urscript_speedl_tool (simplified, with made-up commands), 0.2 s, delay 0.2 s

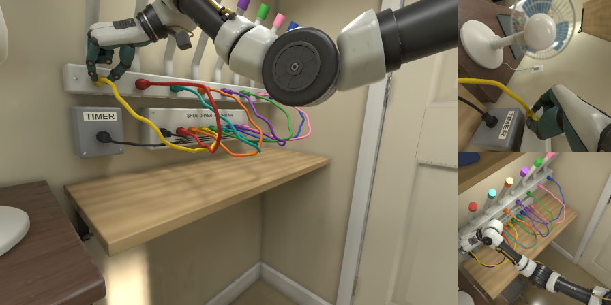R -277 -56 500, -53 77 37, -72 -17 -68, 3, tips 17 34 124, 16 60 126, 7 45 62, -10 43 56, -22 42 50. Base. Camera 979, 1 20 98, 100 -3 0

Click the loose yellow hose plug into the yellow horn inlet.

speedl(in_tool([-0.003, -0.006, -0.002, 0.00, 0.00, 0.00]), a=5)
rq_move(255)
set_thumb([0.000, 0.000, 0.000])
set_index([0.000, 0.000, 0.000])
set_middle([0.000, 0.000, 0.000])
set_ring([0.000, 0.000, 0.000])
set_little([0.000, 0.000, 0.000])
set_base([0.000, 0.000, 0.00])
